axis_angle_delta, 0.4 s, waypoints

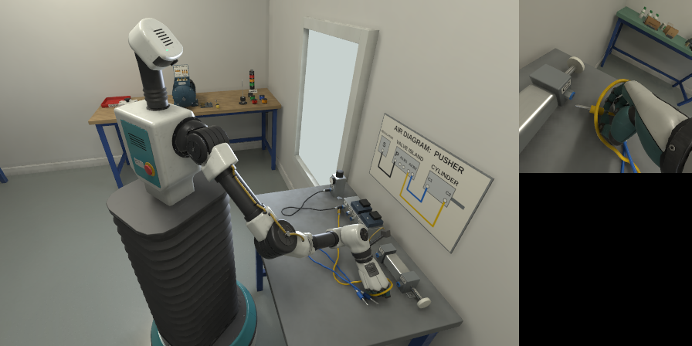R 249 -711 24, 21 -18 -96, -63 -78 0, 0, tips 17 35 107, 20 54 108, 6 45 63, -10 43 56, -22 42 51. Base. Camera -447 -729 892, 66 51 -55, 61 -79 -1

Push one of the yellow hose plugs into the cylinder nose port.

position: 0.1 -0.2 0.0; rotation: -0.15 -0.23 -0.96 6.7; gripper: 0.0; thumb: 0.2 0.8 -0.4; index: 0.1 -0.7 -0.4; middle: 0.0 0.0 0.0; ring: 0.0 -0.1 0.0; little: 0.1 0.0 0.0
base: 0.0 0.0 0.0
